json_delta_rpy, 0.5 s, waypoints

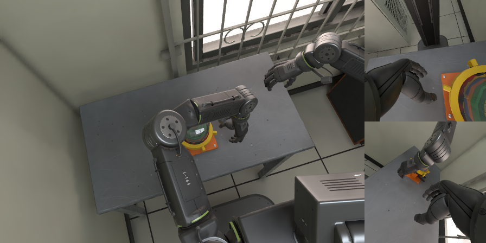R 485 -178 196, 0 0 -100, 17 98 0, 44, tips 12 11 105, 18 68 106, 3 68 105, -10 68 102, -23 70 92. L 417 20 76, 32 41 -85, 78 40 48, 51, tips 13 -9 105, 18 -73 106, 3 -73 105, -11 -74 102, -23 -74 92. Base. Camera 128 219 1044, 37 -5 -93, -29 -96 -6

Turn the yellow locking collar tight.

{"right": {"position": {"x": 1.2, "y": 0.0, "z": -0.5}, "rotation": {"roll": -0.1, "pitch": 0.0, "yaw": 0.0}, "thumb": {"thumb_x": 0.3, "thumb_y": -0.2, "thumb_z": 0.0}, "index": {"index_x": -0.1, "index_y": 0.6, "index_z": 0.0}, "middle": {"middle_x": 0.0, "middle_y": -0.1, "middle_z": 0.0}, "ring": {"ring_x": 0.0, "ring_y": 0.4, "ring_z": 0.0}, "little": {"little_x": 0.1, "little_y": -0.7, "little_z": 0.0}}, "left": {"position": {"x": 133.0, "y": 53.6, "z": 2.1}, "rotation": {"roll": -0.9, "pitch": 5.0, "yaw": 62.1}, "grip": 0.68, "thumb": {"thumb_x": -0.1, "thumb_y": 3.8, "thumb_z": -0.1}, "index": {"index_x": 0.0, "index_y": -0.6, "index_z": 0.0}, "middle": {"middle_x": 0.0, "middle_y": 0.6, "middle_z": 0.0}, "ring": {"ring_x": 0.0, "ring_y": 0.2, "ring_z": 0.0}, "little": {"little_x": -0.3, "little_y": -1.8, "little_z": -0.9}}}
